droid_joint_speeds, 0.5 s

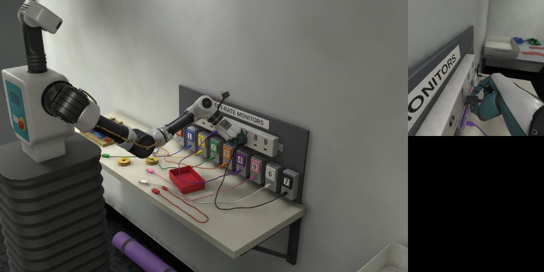R joints 45 0 62 -40 -80 106, 662 -348 1063, 56 -5 -83, -10 -99 -1, 4, tips 13 34 123, 22 61 126, 7 45 63, -10 43 55, -22 42 51. Torso joints 444. Base. Camera -580 -1472 1829, 62 67 -41, 74 -67 1

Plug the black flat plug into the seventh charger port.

[0.01, 0.00, -0.01, 0.00, -0.01, 0.01, 1.00, 0.006, 0.010, -0.006, 0.004, -0.012, -0.007, 0.000, 0.000, 0.000, 0.000, 0.000, 0.000, 0.000, 0.000, 0.000, 0.000, 0.000, 0.000, 0.000]
